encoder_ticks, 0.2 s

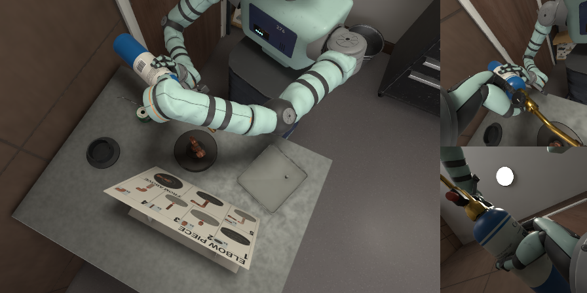R joints 33 39 -44 118 53 78 -94, 484 -142 281, 92 0 39, -39 0 92, 65, tips 14 3 104, 17 82 106, 4 78 105. L joints 101 22 -37 53 156 -131 9, 495 -31 320, -21 4 -98, 26 97 -1, 13, tips 13 -21 104, 13 -56 105, 6 -37 56. Torso joints 233. Base. Camera 689 314 979, -23 -22 -95, -68 74 -1
2421,2490,1544,3394,2653,2930,975,65,14,3,104,17,82,106,4,78,105,3193,2300,1627,2654,3819,561,2148,13,13,-21,104,13,-56,105,6,-37,56,233,0,0,2048

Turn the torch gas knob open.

2422,2493,1545,3397,2659,2926,973,50,15,48,94,17,66,108,5,62,103,3192,2301,1626,2657,3820,562,2150,0,14,-37,100,16,-38,100,6,-38,53,234,0,0,2048
